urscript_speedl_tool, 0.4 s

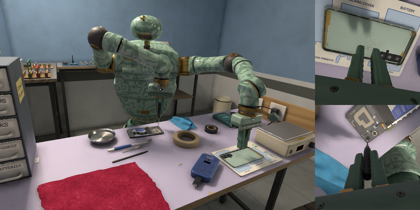R 25 328 836, -1 100 -1, -100 -1 5, 11. L 337 366 620, 2 100 -8, -88 -2 -47, 12. Base. Camera 419, 2 34 94, 100 -5 0

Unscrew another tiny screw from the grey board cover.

speedl(in_tool([0.001, 0.003, 0.000, 0.00, 0.00, -2.02]), a=5) # right
rq_move(255) # right
speedl(in_tool([0.000, 0.000, 0.000, 0.00, 0.00, 0.00]), a=5) # left
rq_move(226) # left
set_base([0.000, 0.000, 0.000])
